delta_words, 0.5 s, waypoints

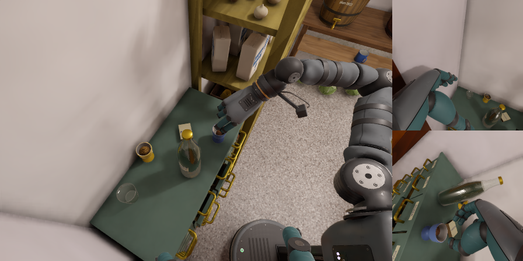R 87 531 333, -33 91 25, -72 -7 -69, 35, tips 15 22 124, 23 72 126, 6 72 125, -10 41 64, -21 39 58. L 29 211 -6, -15 76 63, 98 1 22, 96, tips 15 12 123, 21 -106 124, 4 -106 125, -13 -107 122, -28 -104 102. Camera 1654, -1 87 50, 100 1 0

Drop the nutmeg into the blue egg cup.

R right 68 up 39 near 53 tipaway 0 open 40t500480500i500519500m500521500r500499501l500500501 L right 1 near 1 tipaway 0
